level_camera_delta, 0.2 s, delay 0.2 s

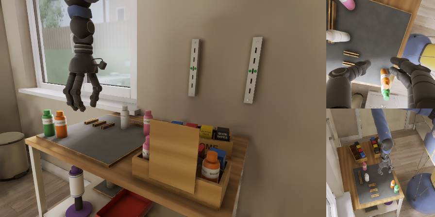R -279 151 650, -1 100 -3, -32 -3 -95, 50, tips 0 -37 177, 15 35 178, -15 36 178. Base. Camera 300, 1 24 97, 100 -4 0

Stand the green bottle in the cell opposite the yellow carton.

R403500513499499500501t500500500i500499500m500499500 B500500500
